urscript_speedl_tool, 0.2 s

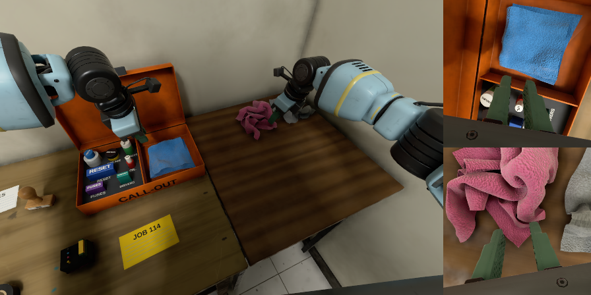R 189 457 543, -23 95 22, 69 -1 72, 31. L -212 373 373, 3 96 27, 37 24 -90, 16. Base. Head -6 49. Camera 1306, 0 75 66, 100 0 0

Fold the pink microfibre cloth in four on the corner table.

speedl(in_tool([-0.014, -0.001, 0.057, -0.08, -0.02, 0.17]), a=5) # right
rq_move(183) # right
speedl(in_tool([0.000, 0.000, 0.000, 0.00, 0.00, 0.00]), a=5) # left
rq_move(217) # left
set_base([0.000, 0.000, 0.00])
set_head([0.00, 0.00])
